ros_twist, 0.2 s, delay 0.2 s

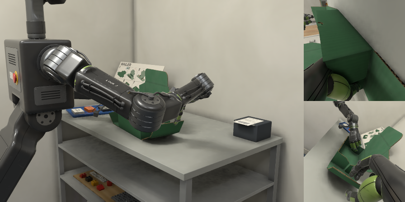R 452 -242 119, 3 29 -96, 7 95 29, 28, tips 15 26 124, 24 68 125, 6 68 125, -10 40 66, -21 39 60. L 513 121 26, 81 2 -58, 4 100 9, 0, tips 13 -39 123, 20 -51 124, 5 -50 124, -10 -42 56, -22 -42 51. Base. Camera -295 -1203 442, 55 81 -20, 83 -56 0

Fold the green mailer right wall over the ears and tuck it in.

right_twist: {linear: {x: 0.000, y: 0.031, z: -0.090}, angular: {x: 0.33, y: -0.02, z: 0.00}}
right_gripper: {position: 0.029}
right_thumb: {thumb_x: 0.000, thumb_y: -0.007, thumb_z: 0.000}
right_index: {index_x: 0.000, index_y: 0.007, index_z: 0.000}
right_middle: {middle_x: 0.000, middle_y: 0.007, middle_z: 0.000}
right_ring: {ring_x: 0.000, ring_y: 0.000, ring_z: 0.000}
right_little: {little_x: 0.000, little_y: 0.000, little_z: 0.000}
left_twist: {linear: {x: 0.000, y: 0.000, z: 0.000}, angular: {x: 0.00, y: 0.00, z: 0.00}}
left_gripper: {position: 0.000}
left_thumb: {thumb_x: 0.000, thumb_y: 0.000, thumb_z: 0.000}
left_index: {index_x: 0.000, index_y: 0.000, index_z: 0.000}
left_middle: {middle_x: 0.000, middle_y: 0.000, middle_z: 0.000}
left_ring: {ring_x: 0.000, ring_y: 0.000, ring_z: 0.000}
left_little: {little_x: 0.000, little_y: 0.000, little_z: 0.000}
cmd_vel: {linear: {x: 0.000, y: 0.000}, angular: {z: 0.00}}
